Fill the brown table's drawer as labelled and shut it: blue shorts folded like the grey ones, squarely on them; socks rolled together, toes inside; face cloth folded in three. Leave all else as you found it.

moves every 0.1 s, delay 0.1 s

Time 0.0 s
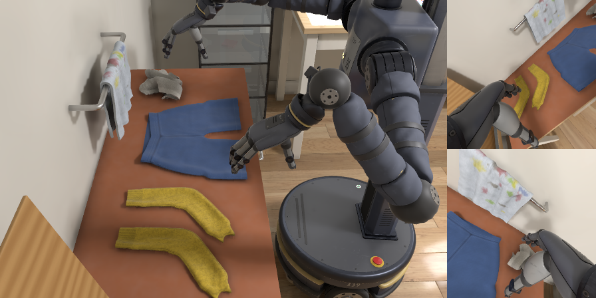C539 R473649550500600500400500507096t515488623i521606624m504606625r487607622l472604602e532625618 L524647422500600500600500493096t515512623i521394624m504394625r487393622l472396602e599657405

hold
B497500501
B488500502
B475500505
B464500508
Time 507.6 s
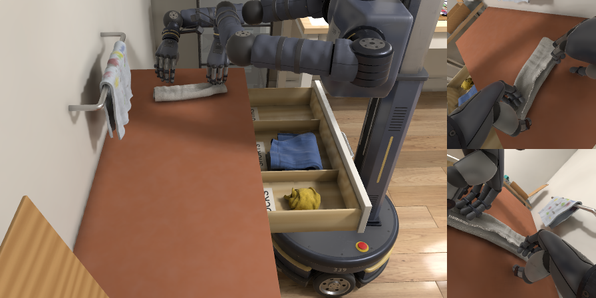C539 R455692588493593464499464407026t515527624i521567625m504567625r487568622l473569609e530656649 L493689589499596528523473594036t515478624i521428625m504428625r488428622l472426609e515631522

hold
R500496500 L500497500500501500500
R500492501 L500492500
R500486502499500500500 L500486499500502500500
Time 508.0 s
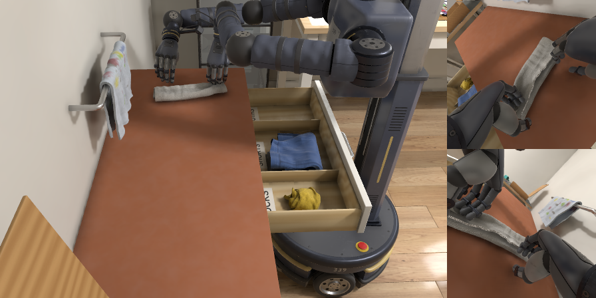C539 R455691588493593464499464407026t515527624i521567625m504567625r487568622l473569609e530655650 L493688589500596528524472593036t515478624i521428625m504428625r488428622l472426609e515630522

R500482503498501500500 L500482499500504500500
R501481503499503499500 L501482498498507499500
R502482504500506499500 L503482497497509499500
R503483506501507498500 L505483495496511500500e500483496
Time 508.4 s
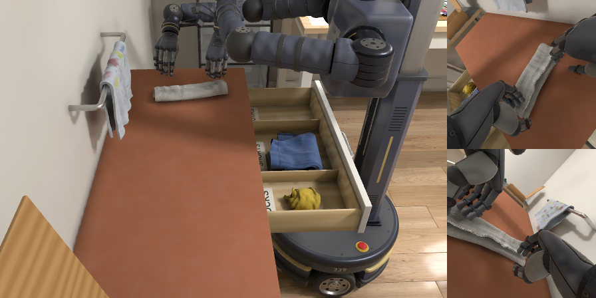C539 R455684589492593463496463407026t515527624i521567625m504567625r487568622l473569609e532653653 L494681588503596527531474592036t515478624i521428625m504428625r488428622l472426609e515626521

R504483507501507498500e508491515 L507484491496512500500e499479492
R505484508501507498500 L510485487496511499500e498479488
R506486509501508498500 L512486484496511499500e498481486
R507490510500507497500 L514489482496511499500e498487484
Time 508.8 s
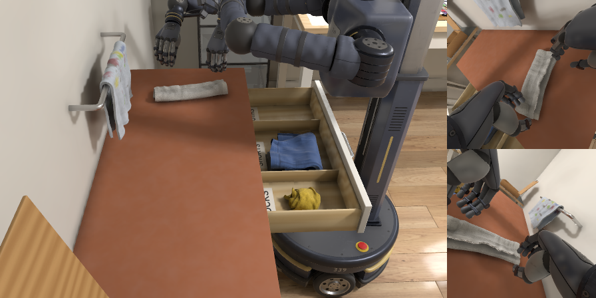C539 R457676593491593466484465408026t515527624i521567625m504567625r487568622l473569609e535649660 L498674584507598520546479586036t515478624i521428625m504428625r488428622l472426609e514617516

R506490510500506498500 L514490482496510500500
R504493508500505499500 L511493485497507500500
R503496505501503499500 L508496490498505500500
L504499496
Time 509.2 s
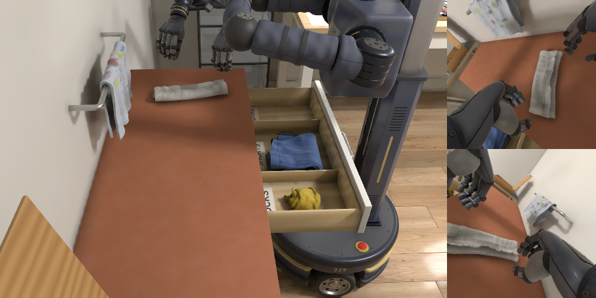C539 R459673596490594467476465409026t515527624i521567625m504567625r487568622l473569609e538648664 L503670577509598515556483581036t515478624i521428625m504428625r488428622l472426609e514614511

R501500501
hold
hold
hold
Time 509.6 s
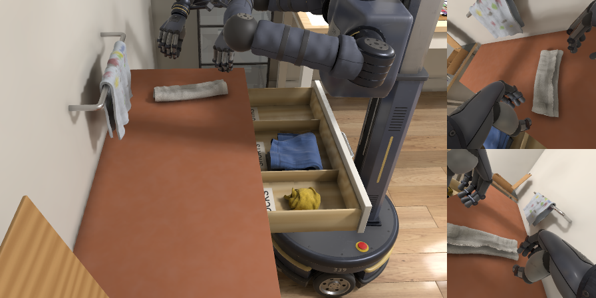C539 R459673597491594467475466409026t515527624i521567625m504567625r487568622l473569609e539648664 L504670576510599514558483580036t515478624i521428625m504428625r488428622l472426609e514614510

B494500501
L500500499 B484500501
B473500503
B463500504
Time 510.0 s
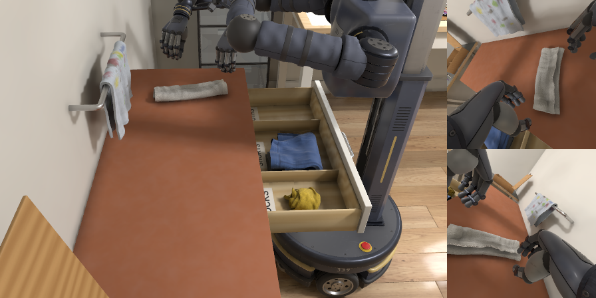C539 R463674597491594467475466409026t515527624i521567625m504567625r487568622l473569609e542648664 L507671576510599514557483580036t515478624i521428625m504428625r488428622l472426609e517614510

B454500505
B446500505
B440500506
B436499507
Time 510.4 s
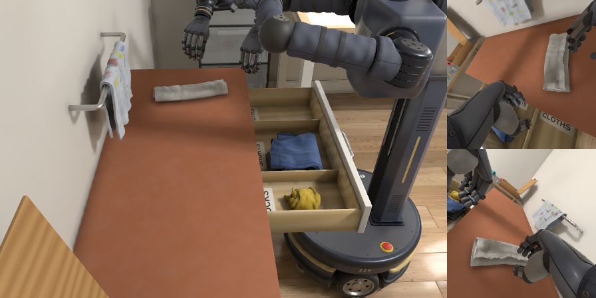C539 R484673594492594467476466409026t515527624i521567625m504567625r487568622l473569609e559648663 L529670574510599514556483581036t515478624i521428625m504428625r488428622l472426609e536614508

B434499507
B434500506
R500500500500501500500 B436500504
L500500501 B439500506
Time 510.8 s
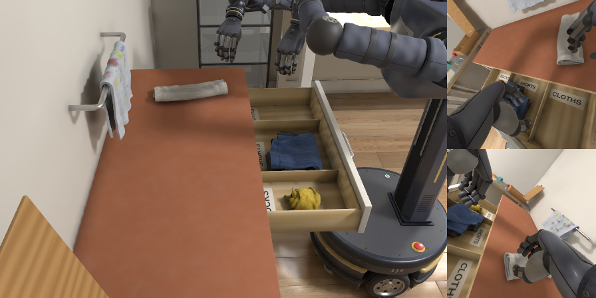C539 R512673591492594467478466409026t515527624i521567625m504567625r487568622l473569609e586648661 L557670571509599514555483582036t515478624i521428625m504428625r488428622l472426609e566614506

B445500506
B453500505
B461500505
L498501500500500499500 B471500504
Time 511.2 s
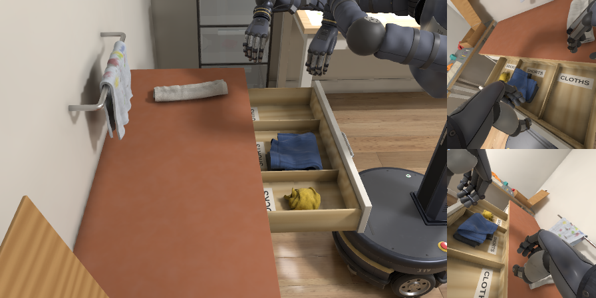C539 R535672589492594467479466408026t515527624i521567625m504567625r487568622l473569609e609648661 L580670570509599514554483583036t515478624i521428625m504428625r488428622l472426609e591614505

B482500502
B493500500
hold
R498501500
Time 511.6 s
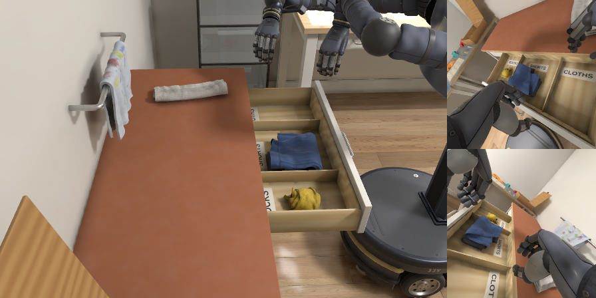C539 R541673588492594467479466408026t515527624i521567625m504567625r487568622l473569609e617648660 L587670569509599514553483583036t515478624i521428625m504428625r488428622l472426609e600614504

hold
hold
hold
hold
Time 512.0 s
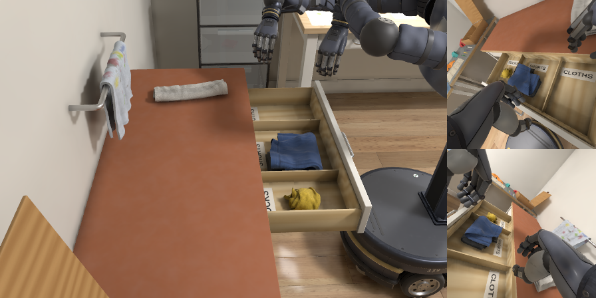C539 R541673588492594467479466408026t515527624i521567625m504567625r487568622l473569609e616648660 L586670570509599514553483583036t515478624i521428625m504428625r488428622l472426609e600614505

hold
R497500499500502500500t500491500i500510500m500509500r500509500l500509500 L498500494499502501500
R494499499501505499500t500483500i500517500m500517500r500513500l500515501 L496500487498504502500
R488500498502509499500i500516500r500513500 L493501476497508504500e501485479
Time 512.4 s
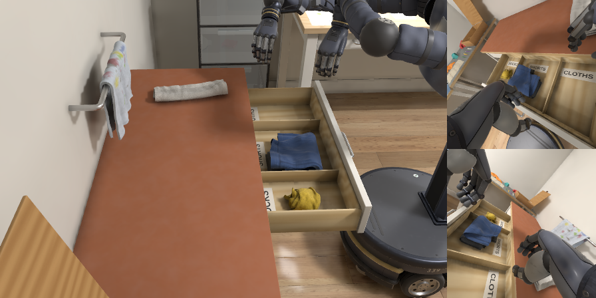C539 R540673588492594467477466409034t515523624i521571625m504572625r487572622l473574609e616648660 L586670568509599513555484582036t515478624i521428625m504428625r488428622l472426609e600614504

R483500497503513499500m500509500r500510500 L490502466496511505500e505471471
R482501497504515498500l500504499 L488502460495513505500e507471467
R481501496503516498500 L488502458495513506500e507481464
R480501496503516498500 L488502458495513506500
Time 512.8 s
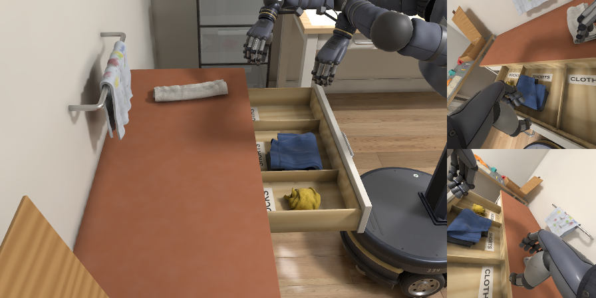C539 R533673587489596474459471413059t515510624i521584625m504584625r487584622l472586609e615646659 L581671553503600506569494572036t515478624i521428625m504428625r488428622l472426609e601605492

R481502496504516498500 L488503458494514506500
R482502496504516499500 L488504458494514506500
R483503497503516498500 L489504459495513506500
R483503496503516498500 L489504459495513506500e515496460
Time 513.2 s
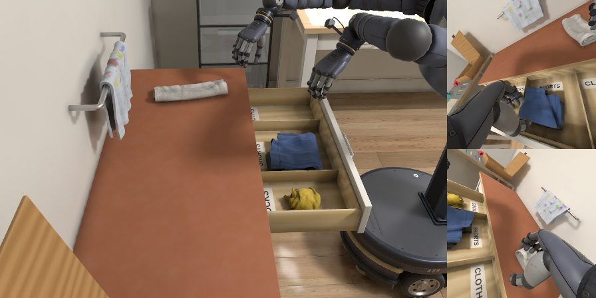C539 R524674586486597482438477425060t515509624i521584625m504584625r487585622l472587609e611642656 L576673534494600498582506556036t515478624i521428625m504428625r488428622l472426609e605602475

R483503496503515498500 L489504458495513507500e517502456
R484504496503514498500 L490504458497513507500
R484505496502512498500 L490505457498513507500
R485506496502511498500 L490505457498513507500
